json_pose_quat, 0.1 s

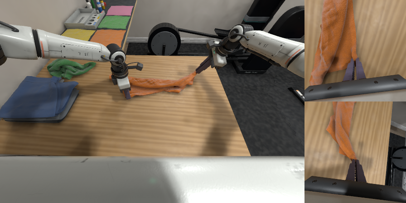R 660 -276 862, 26 25 -93, 97 -2 26, 3. L 507 135 815, 0 0 -100, -95 -30 0, 7. Base. Head 0 57. Camera 139 0 1329, 54 0 -84, 0 -100 0
{"right": {"position": [0.660, -0.276, 0.862], "rotation": [0.004, 0.692, 0.699, 0.181], "gripper": 0.003}, "left": {"position": [0.507, 0.135, 0.815], "rotation": [0.001, -0.807, 0.590, 0.000], "gripper": 0.007}, "base": [0.000, 0.000, 0.000], "head": [-0.001, 0.998]}

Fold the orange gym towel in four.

{"right": {"rotation": [0.003, 0.692, 0.699, 0.181], "gripper": 0.006}, "left": {"position": [0.507, 0.136, 0.811], "rotation": [0.000, -0.807, 0.590, 0.001], "gripper": 0.008}}
